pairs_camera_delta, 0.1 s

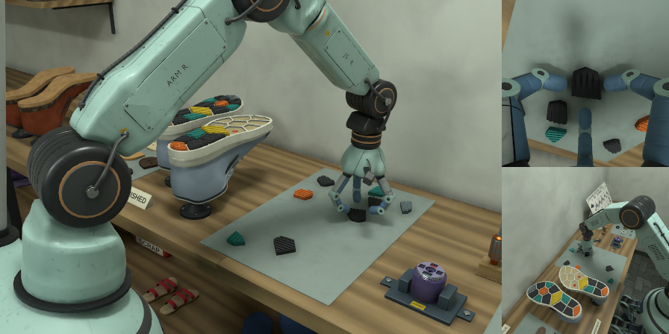R 231 90 1068, -1 91 41, -82 -25 52, 48, tips 0 -32 133, 28 16 133, -28 16 133. Base. Camera 542, 0 -91 -41

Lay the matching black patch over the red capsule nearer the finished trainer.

position x=-1 y=+3 z=+2 rotation rx=+0.1 ry=+0.1 rz=-0.2 grip=+1 thumb thumb_x=+0 thumb_y=+0 thumb_z=+0 index index_x=+0 index_y=+0 index_z=+0 middle middle_x=+0 middle_y=+0 middle_z=+0 | base forward=+0 left=+0 turn_left=+0.0
